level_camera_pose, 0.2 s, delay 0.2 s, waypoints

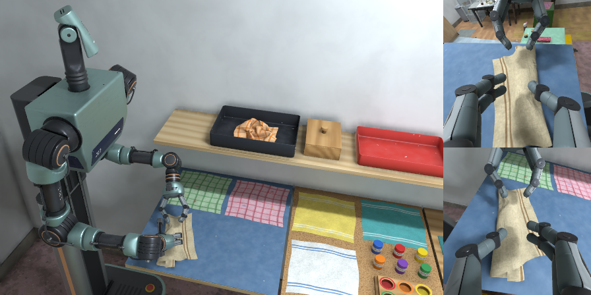R -168 1117 1022, 17 65 75, 98 -19 -5, 32, tips 0 -25 145, 12 24 146, -12 24 147. L -163 1119 1128, 9 63 -77, -98 20 5, 36, tips 0 27 145, 12 -26 147, -12 -26 146. Base. Camera 1975, 1 56 83, 100 -2 0
R458779506517565575598481495032t500500500i500500500m500500500 L459780532509563423402520505036t500500500i500500500m500500500 B500500500

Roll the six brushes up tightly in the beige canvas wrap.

R457782506514566574599484496048t500490500i500510500m500510500 L458782532507564423401516504050t500509500i500491500m500491500 B499499500
